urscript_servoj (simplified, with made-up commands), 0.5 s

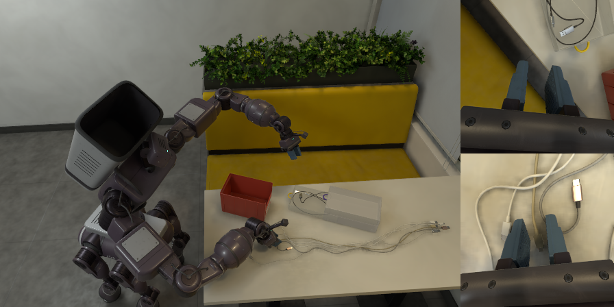R joints 105 42 -64 89 54 -60 -149, 825 42 22, 43 38 -82, 67 -75 0, 23. L joints 98 102 -60 94 -76 50 -8, 808 456 172, 52 -25 -82, -43 -90 0, 25. Torso joints 57. Camera 998 -866 1329, -29 70 -66, 93 35 -3
right: servoj([1.8307, 0.7384, -1.1140, 1.5589, 0.9475, -1.0510, -2.6053])
right: rq_move(192)
left: servoj([1.7171, 1.7726, -1.0411, 1.6401, -1.3274, 0.8681, -0.1414])
left: rq_move(188)
set_torso([0.057])

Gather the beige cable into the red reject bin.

right: servoj([1.8237, 0.7362, -1.1163, 1.5515, 0.9406, -1.0398, -2.6081])
left: servoj([1.7182, 1.7712, -1.0404, 1.6382, -1.3274, 0.8694, -0.1420])
